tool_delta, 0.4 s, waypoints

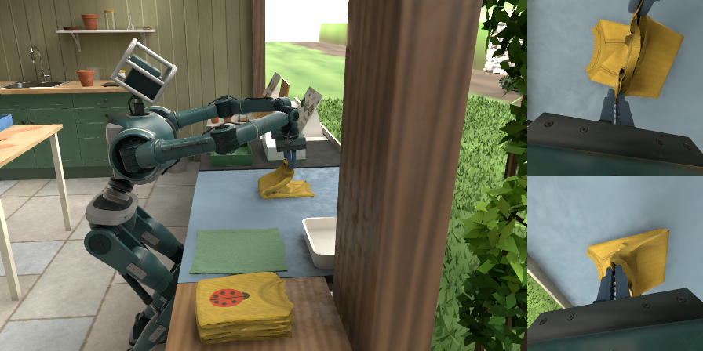R 108 520 1610, 8 99 15, -99 9 -7, 4. L 96 517 1744, 11 99 -13, -99 9 -10, 4. Base. Camera 1454, 0 33 94, 100 1 0

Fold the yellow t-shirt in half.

R506474547501500500497 L495473549501500500498 B500500500
